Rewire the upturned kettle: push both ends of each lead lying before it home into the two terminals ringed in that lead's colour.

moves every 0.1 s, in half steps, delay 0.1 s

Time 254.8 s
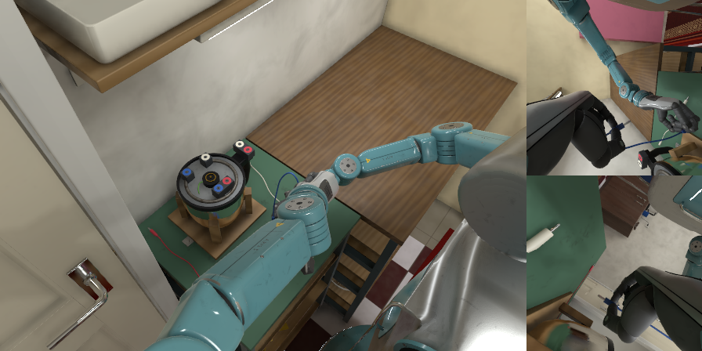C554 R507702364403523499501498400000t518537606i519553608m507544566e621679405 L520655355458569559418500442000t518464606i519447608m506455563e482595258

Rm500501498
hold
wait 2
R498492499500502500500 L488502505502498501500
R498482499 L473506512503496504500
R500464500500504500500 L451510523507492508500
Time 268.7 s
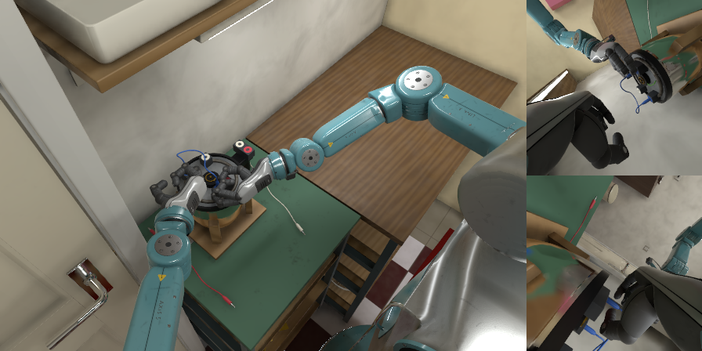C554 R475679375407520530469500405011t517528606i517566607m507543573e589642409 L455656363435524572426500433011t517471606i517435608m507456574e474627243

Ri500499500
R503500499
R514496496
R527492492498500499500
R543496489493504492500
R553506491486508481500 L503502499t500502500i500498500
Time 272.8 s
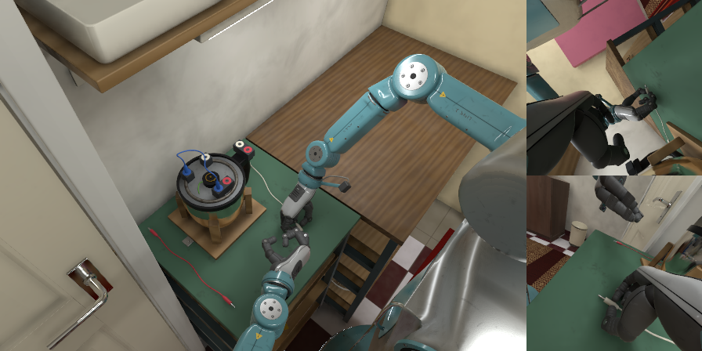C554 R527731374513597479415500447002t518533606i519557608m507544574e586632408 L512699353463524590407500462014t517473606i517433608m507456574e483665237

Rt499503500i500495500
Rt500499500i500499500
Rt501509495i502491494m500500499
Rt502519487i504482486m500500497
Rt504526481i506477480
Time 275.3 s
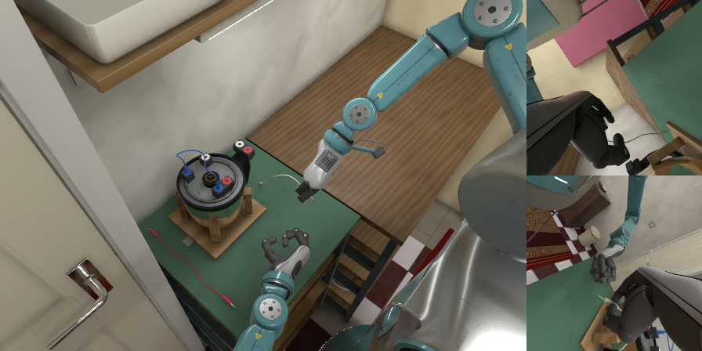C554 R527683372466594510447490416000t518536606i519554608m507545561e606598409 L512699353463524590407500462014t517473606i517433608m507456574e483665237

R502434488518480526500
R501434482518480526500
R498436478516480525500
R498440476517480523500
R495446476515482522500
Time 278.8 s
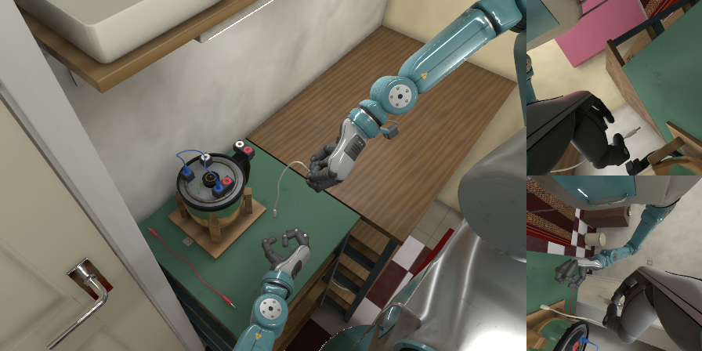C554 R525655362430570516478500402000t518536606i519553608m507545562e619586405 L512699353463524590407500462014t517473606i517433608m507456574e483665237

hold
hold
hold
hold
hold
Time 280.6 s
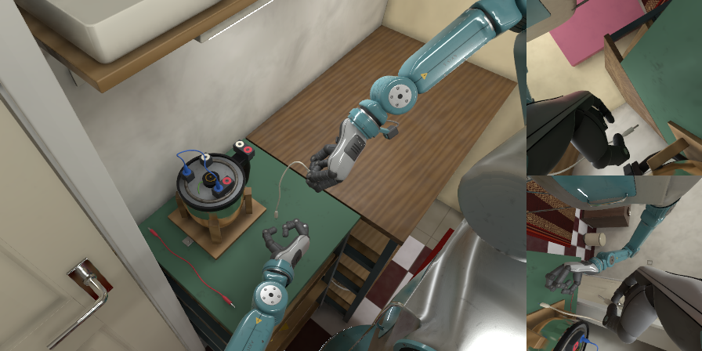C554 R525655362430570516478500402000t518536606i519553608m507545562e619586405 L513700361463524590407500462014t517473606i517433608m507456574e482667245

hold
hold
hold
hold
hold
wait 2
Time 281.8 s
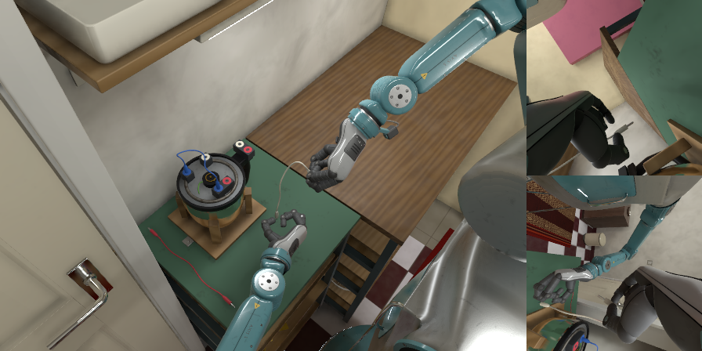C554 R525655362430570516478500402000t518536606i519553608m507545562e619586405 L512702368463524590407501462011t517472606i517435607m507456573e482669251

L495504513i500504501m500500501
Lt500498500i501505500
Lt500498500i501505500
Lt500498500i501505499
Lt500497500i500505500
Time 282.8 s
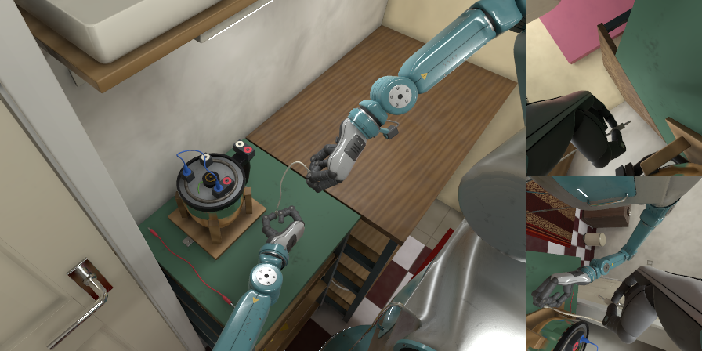C554 R525655362430570516478500402000t518536606i519553608m507545562e619586405 L511702370463524590407501462000t517466606i519445608m506456574e482670253

hold
Lt500495498m500500497
Lm500500497
Li501505499m500500497
Lm500500497
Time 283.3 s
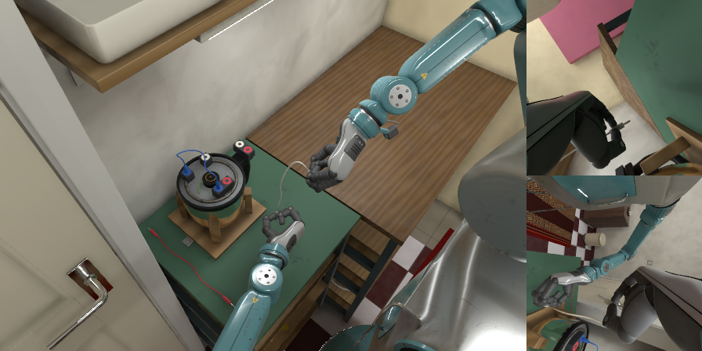C554 R525655362430570516478500402000t518536606i519553608m507545562e619586405 L511702370463524590407501462000t518464605i519446607m507456569e482670253

Lt501493497i501507497m500500497
Lt502488494i502511493m500500497
Lt502485492i503513491m500500497
Lt502485492i503514491
Lt502485492m500499498
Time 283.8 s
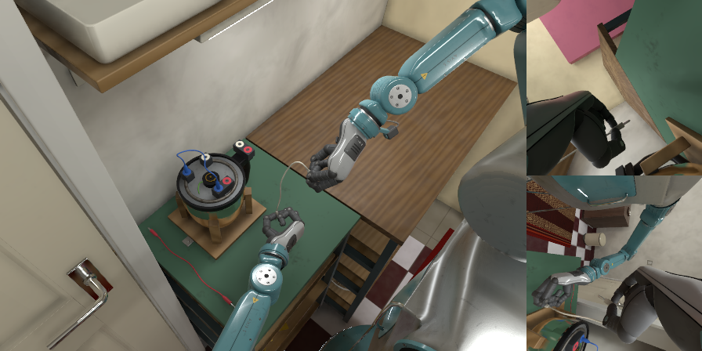C554 R525655362430570516478500402000t518536606i519553608m507545562e619586405 L511702370463524590407501462000t518463606i519447608m507456564e482670253

hold
Li503514490
hold
hold
R499500511500500504500 L499484502500496500500
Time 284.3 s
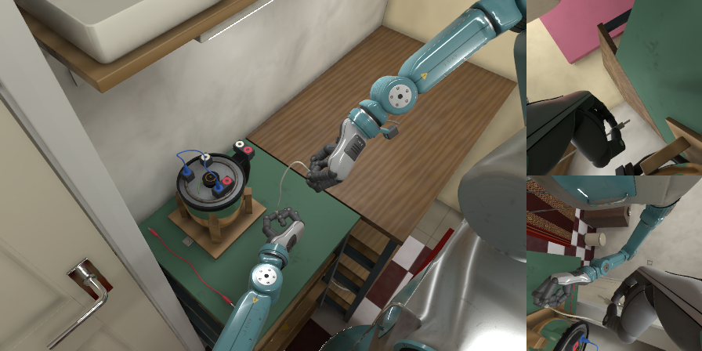C554 R525655362430570516478500402000t518536606i519553608m507545562e619586405 L511702370463524590407501462000t518463606i519447608m507455563e482670253

R495500525501500510500 L501466503500492500500
R490502547503500515500 L500436504500484500500
R486504566504500521500 L496414507500474500500
R481506579504500525500 L486404513500468500500
R476508585506500526500 L477406521500466500500
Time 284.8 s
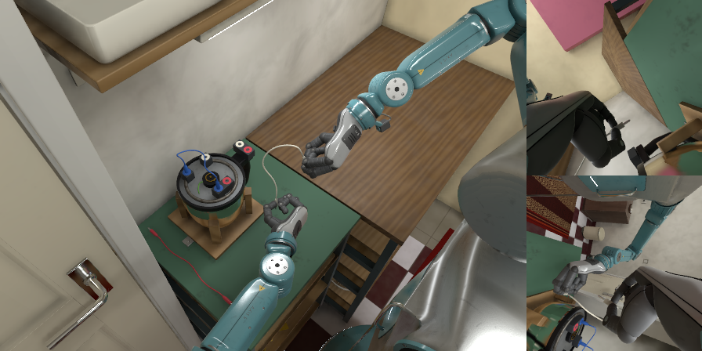C554 R522655373422560517478500402000t518536606i519553608m507545562e624595411 L509687371451524584414501449000t518463606i519447608m507455563e477660258

R470510586505500524500 L461418529501464498500
R467510584505500524500 L448432535503462499500
R462512584503502523500t501512494i504485488 L433450545502462501500
R459512582504502521500 L422464553500462500500e505478558
R452514578504500518500t500511495i503486490 L416478556501464498500e509484558
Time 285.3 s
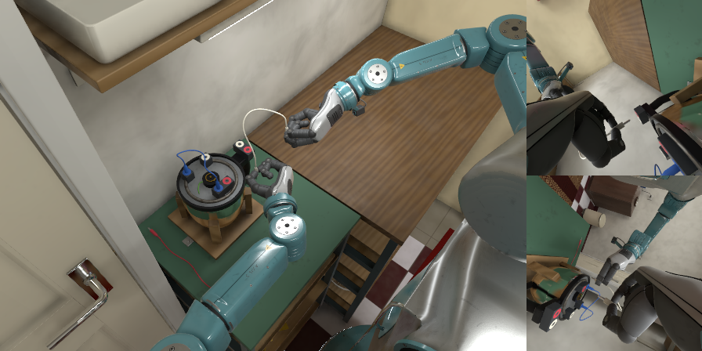C554 R513657396411541520478499402000t518536606i519553608m507545562e629619421 L495669380426523563436501424000t518463606i519447608m507455563e475649270

R448514572504500518500 L412486559503466499500e513492555
R450514566503502515500 L412492559502468501500e517496555
R452512558503502511500t501511495 L417496554500470500500e519498556
R459510546502500508500 L429498545500474500500e518498549
R467510534502500505500 L443498537501480498500
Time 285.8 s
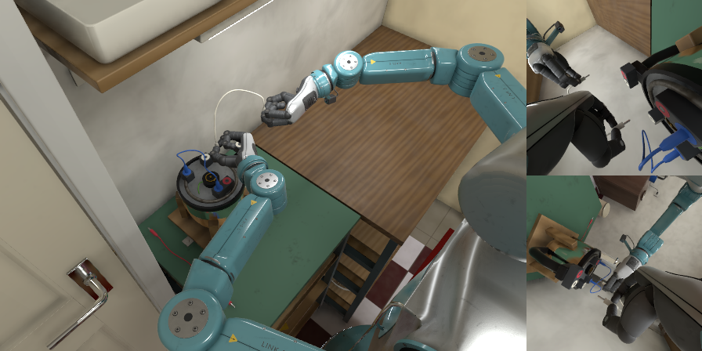C554 R500660414406529521478500402000t518536606i519553608m507545562e621636421 L473666394411524538461502408000t518463606i519447608m507455563e479646285

R478506522 L460496526502486501500
R486504513501502503500 L478498515502492501500
L490500506
hold
R500498500 L500500500500500500500
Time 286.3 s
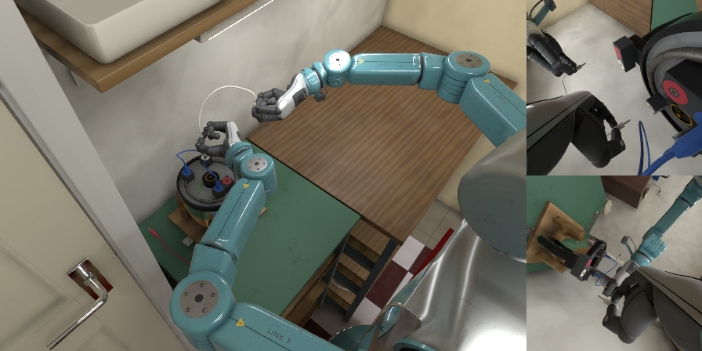C554 R496661419406526522478500403000t518536606i519553608m507545562e615640420 L465666399408523530470503405000t518463606i519447608m507455563e482646292

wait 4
L500502500
L500512500502500501500
L500522500503500502500
L502530501505500503500
L500532500505498503500
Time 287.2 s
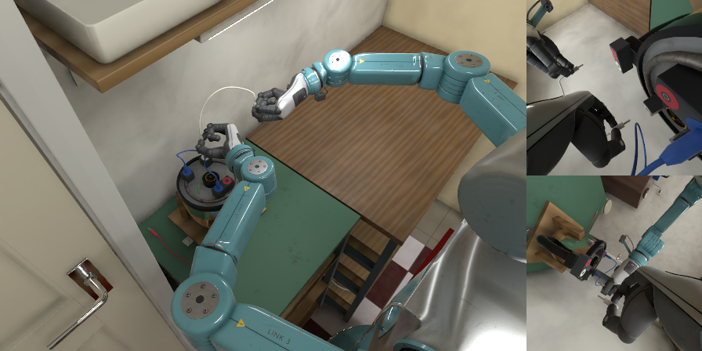C554 R496661419406526522477500403000t518536606i519553608m507545562e615640420 L465668399407522530470504405000t518463606i519447608m507455563e482648292

L500530500
L500524500502500501500
L500520500
L498516499
L500512500
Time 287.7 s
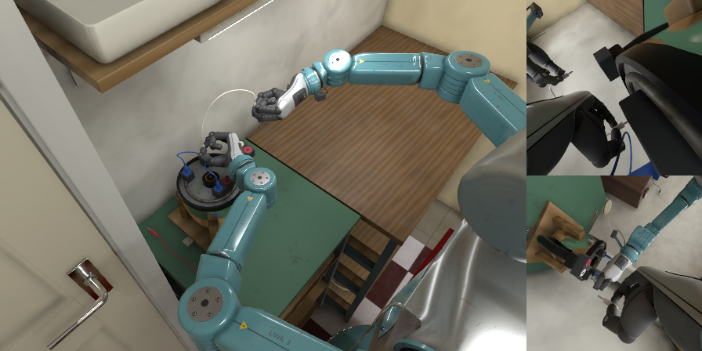C554 R496661419406526522477500403000t518536606i519553608m507545562e615640420 L465675399407520530470506405000t518463606i519447608m507455563e484654292

L500508500
hold
hold
L500506500t503482489i504518488
L500510500t504474482i506524480
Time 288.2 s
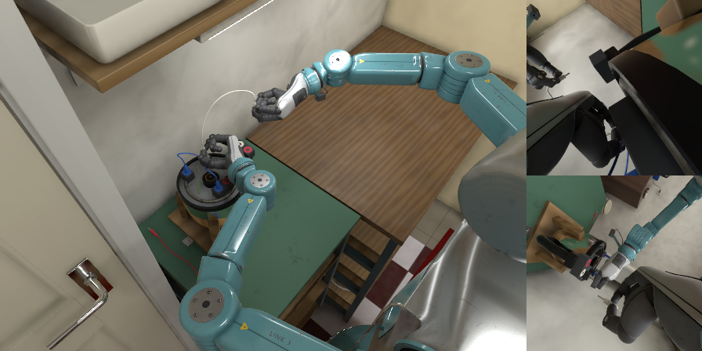C554 R496661419406526522477500403000t518536606i519553608m507545562e615640420 L465676399407520530470506405000t517463606i519447608m507455563e484655292

L500512500t504473480i506525478e501500503
L498516499t505473480
L499520497t505473479
L498522495
L498528492
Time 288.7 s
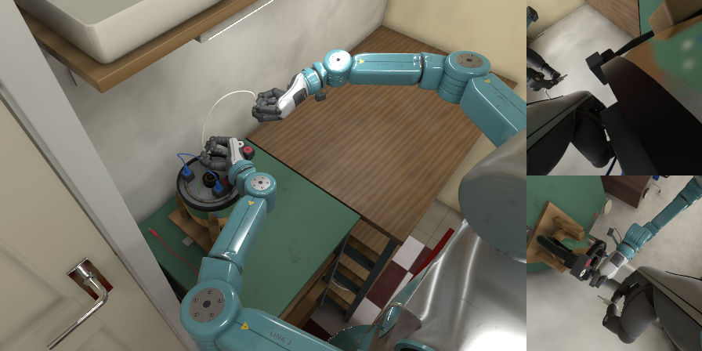C554 R496661419406526522477500403000t518536606i519553608m507545562e615640420 L465678398407520531470507405000t516462606i519447608m507455563e484655292

L499534490
L498532492i507526477m500500499
hold
Lt507473479i507527476
hold
hold
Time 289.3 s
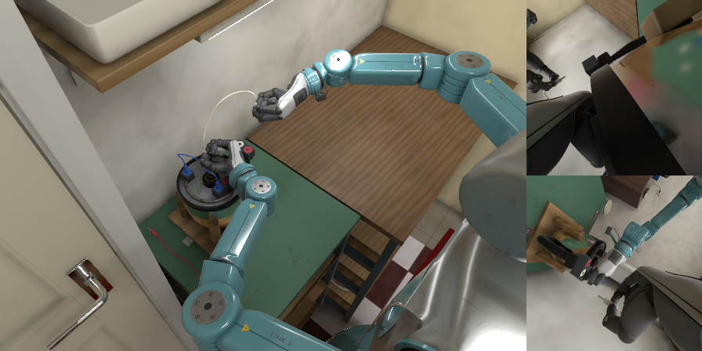C554 R496661419406526522477500403000t518536606i519553608m507545562e615640420 L465680398407519531470507405000t514461606i519446609m507455562e485657291

L497508498
L499498502
L498496503
L497496501t507473479
Lt506480485i505520483m500500503
Lt503495495i501503494m500501506
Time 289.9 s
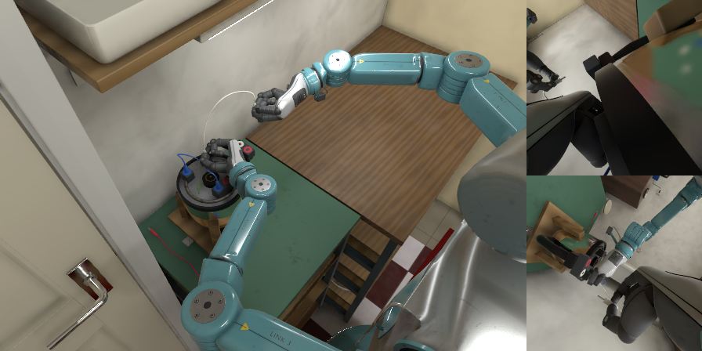C554 R496661419406526522478500403000t518536606i519553608m507545562e615640420 L465680398407521530470506405000t515461607i519446609m507455562e485656292

Lt502508500i499490499m500501510
Lt502510500i499488499m500501508
Lt501511502i498488501
Lt500506501i499495501m499500502
Lt500501500m499500502
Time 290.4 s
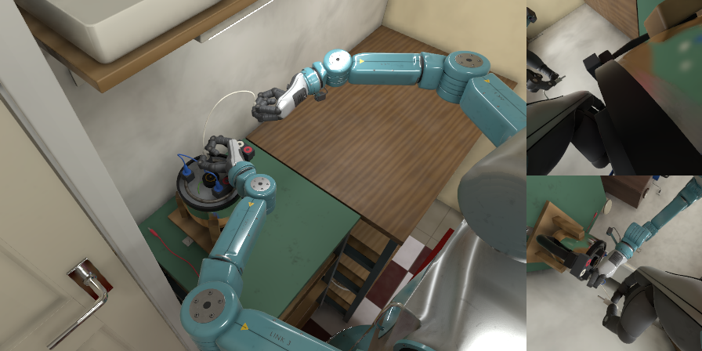C554 R496661419406526522477500403000t518536606i519553608m507545562e615640420 L465679398407520530470506405010t518470606i518435607m507457573e484656292

Li500501500
Lm500500501
hold
Li500501500
hold
L503500499
L514496496
L530490492
L554484482e498494499
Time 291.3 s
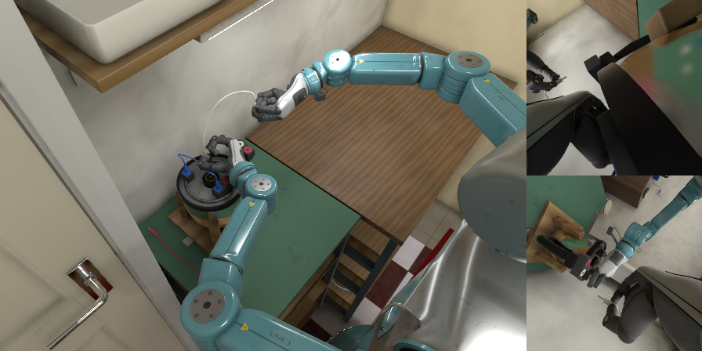C554 R496661419406526522477500403000t518536606i519553608m507545562e615640420 L466679398407520530470506405011t518471606i517434608m506457574e484656292

R498500499 L571476475
R495504493 L562464466497500501500
R485508485 L542454457496500500500
R473514471 L510440446494500499500
R466518463 L488432440492500498500
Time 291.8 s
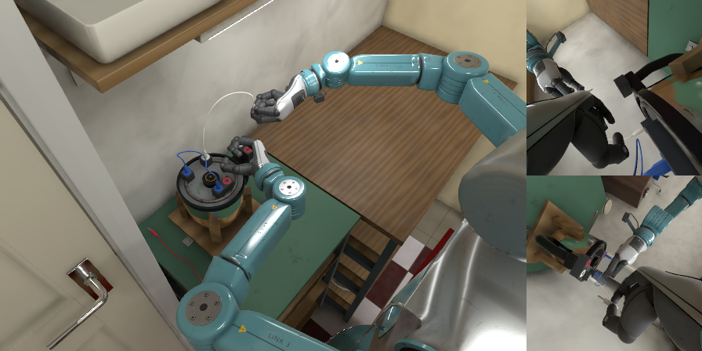C554 R494661417406526522477500403000t518536606i519553608m507545562e614640420 L480671390407521530470505405011t518471606i517435608m506457574e483653290

R466518463 L480436445494500499500e470450451
R472516468 L483448456495500497500
R480512478 L489464471497500498500
R487506486 L494478483
R494502494 L498490492498500499500
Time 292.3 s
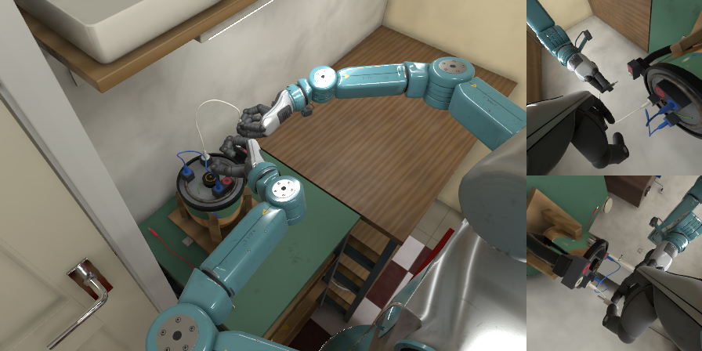C554 R486665409406526522477500403000t518536606i519553608m507545562e607642418 L477657378408524530469500405011t518471606i517435608m506457574e476643279

hold
hold
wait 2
L498502499
L497502501
hold
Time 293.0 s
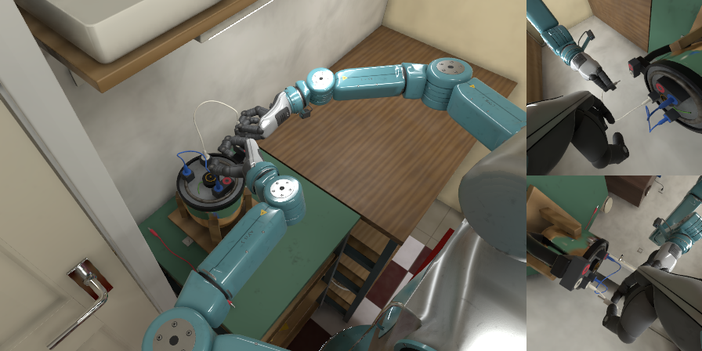C554 R486666408406526522477500403000t518536606i519553608m507545562e606642417 L476656377408525530469500405011t518471606i517435608m506457574e476642278

hold
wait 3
R500512500
R502522501498500499500
R500530500
R500532500
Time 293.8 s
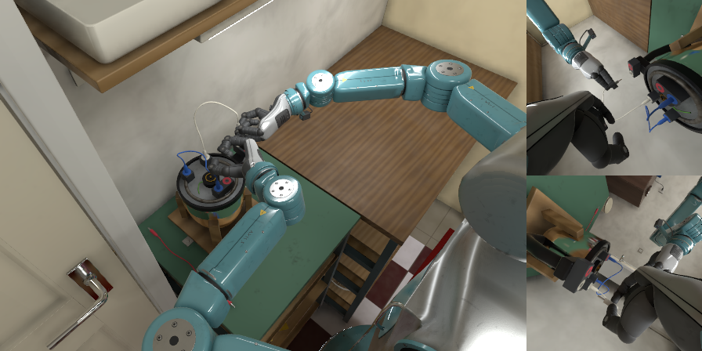C554 R486668408406526522477499403000t518536606i519553608m507545562e606644417 L476656377408525530469500405011t518471606i517435608m506457574e476642278

R500530500
R500524500
R500520500
R500516500
R500512500
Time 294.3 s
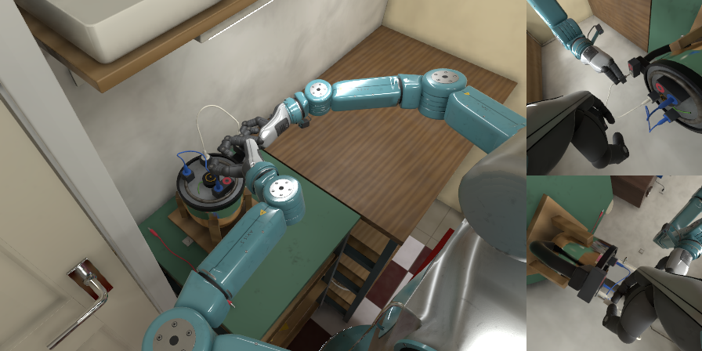C554 R486675408406526521478499403000t518536606i519553608m507545562e605649416 L476656377408525530469500405011t518471606i517435608m506457574e476642278

R500508500
hold
Rt501513494i503486488
Rt502515492i504483486 L500500500
Rt503518490i505481483
Rt503522487i505478480
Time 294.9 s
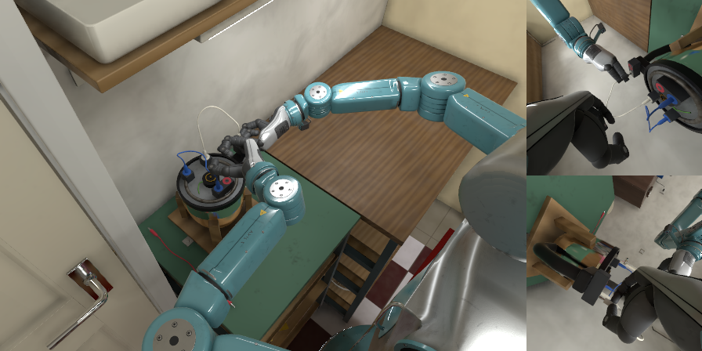C554 R486677408406526522477499403000t518536606i519553608m507545562e605650416 L476656377408525530469500405011t518471606i517435608m506457574e476642278

R500510500t503524484i506477477
R500518500t504526483i507476476
R503524504
R504524505t504525483
R506530506
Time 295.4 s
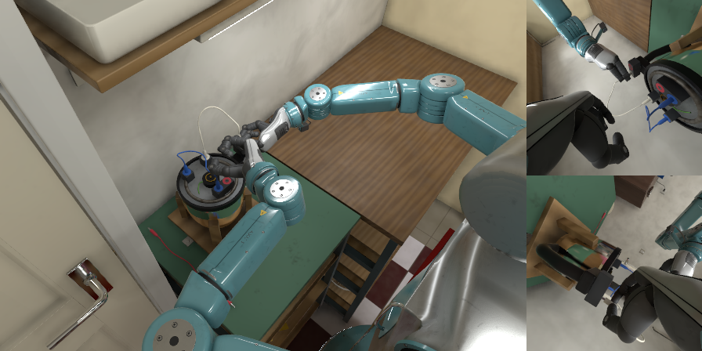C554 R486678408406526522477499403000t518537606i519553608m507545562e605651415 L477656376408524530469500405011t518471606i517435608m506457574e476642278

R504532509
R504532509499500497500t504525481i506476478
hold
hold
R503508504
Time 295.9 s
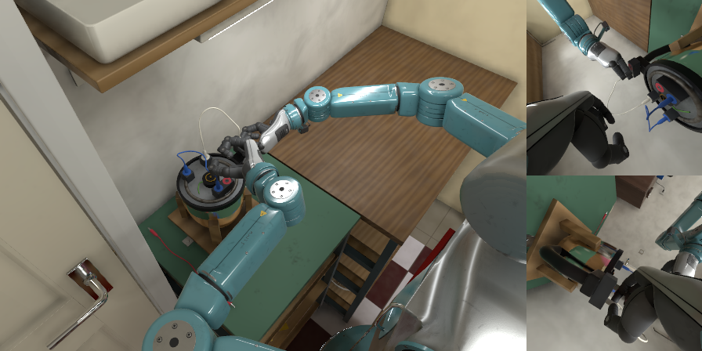C554 R486680408406526521478498402000t517538606i519554609m507545562e605653415 L477656376408524530469500405011t518471606i517435608m506457574e476642278

R500496500
R498494499
Rt504520486i505480484
Rt501507496i502492496
Rt499500500i500501500
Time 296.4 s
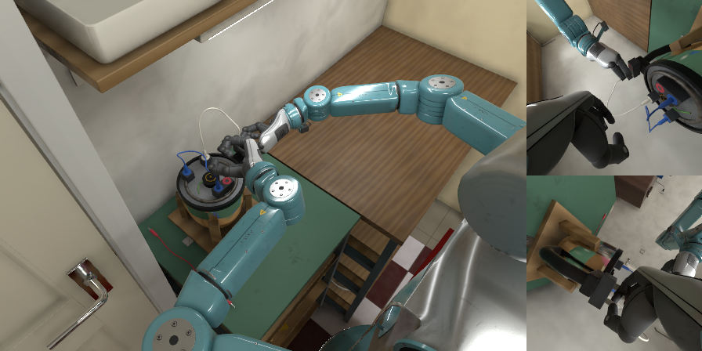C554 R486680408406527521477499403000t517538606i519554609m507545562e605652415 L476656377408525530469500405011t518471606i517435608m506457574e476642278

Rt499499500
Rt499498500i499502500
Rt499497500i499502500
Rt500494500i499507499m500499502
Rt500491500i498511498m500499506
